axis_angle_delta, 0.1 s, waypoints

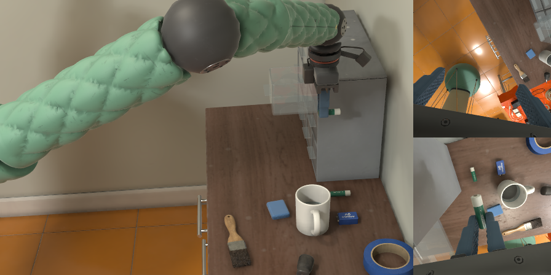R 818 -523 266, 0 0 -100, -71 -70 0, 13. L 730 -134 550, 0 0 -100, 0 -100 0, 110. Camera -275 -1305 1065, 57 62 -54, 70 -71 -7

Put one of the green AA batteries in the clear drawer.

right position: 0.5 2.3 4.2; rotation: 0.15 0.00 0.99 0.9; gripper: 0.0
left position: 0.1 0.1 0.0; rotation: -0.90 -0.44 -0.08 0.1
